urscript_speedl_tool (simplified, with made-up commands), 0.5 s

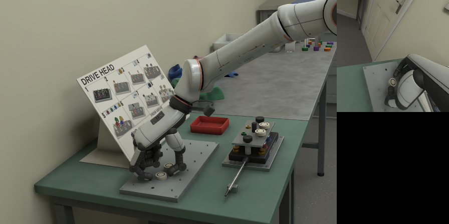R -75 586 1071, 0 100 1, -96 1 -27, 21, tips 24 37 155, 24 96 156, 9 62 106, -14 57 93, -31 55 84. Base. Camera 599, -3 35 94, 100 9 0

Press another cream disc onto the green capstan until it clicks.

speedl(in_tool([-0.001, -0.001, 0.001, 0.00, 0.00, 0.00]), a=5)
rq_move(232)
set_thumb([0.000, 0.010, 0.000])
set_index([0.001, -0.017, -0.001])
set_middle([0.000, 0.000, 0.000])
set_ring([0.000, 0.000, 0.000])
set_little([0.000, 0.000, 0.000])
set_base([0.000, 0.000, 0.000])
